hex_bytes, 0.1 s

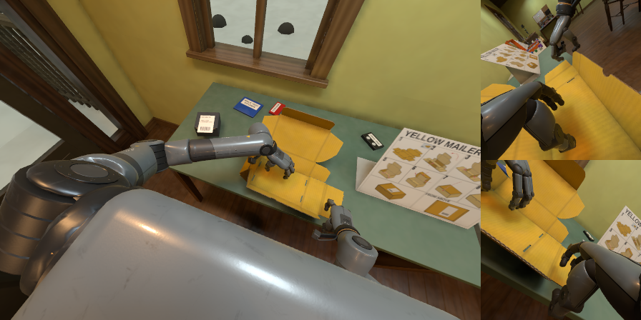R 335 653 118, 5 99 10, 43 -11 89, 28, tips 17 15 109, 27 75 109, 6 44 75, -13 40 66. L 162 642 307, 2 100 -1, -93 2 36, 63, tips 17 -7 124, 27 -86 125, 6 -87 125, -16 -87 121. Base. Head 21 60. Camera 695, 0 87 50, 100 0 0

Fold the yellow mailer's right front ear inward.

7F67E5854800800800B8A800800800800800800800800800800800800801802863800800800553800800800800800800800800800800800800800800800800800
